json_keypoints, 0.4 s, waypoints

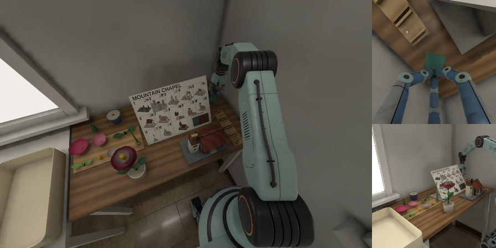R 614 -199 112, 0 1 -100, 89 46 0, 9, tips 0 -12 147, 12 6 146, -10 6 146. Base. Camera 38 189 763, 52 -17 -84, -31 -95 0
{"arm": {"points": [614.2, -199.7, 231.6, 600.9, -205.7, 111.6, 626.6, -192.4, 111.5], "thumb": [0.0, -11.6, 146.7], "index": [12.3, 6.4, 146.3], "middle": [-10.2, 6.2, 146.5]}, "base": [0.0, 0.0, 0.000]}

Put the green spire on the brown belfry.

{"arm": {"points": [558.9, -210.2, 286.8, 549.5, -214.1, 166.9, 567.2, -204.9, 166.8], "thumb": [0.0, -4.1, 143.3], "index": [2.2, 1.0, 140.9], "middle": [-0.9, 0.2, 141.4]}, "base": [-0.1, 0.2, 0.000]}
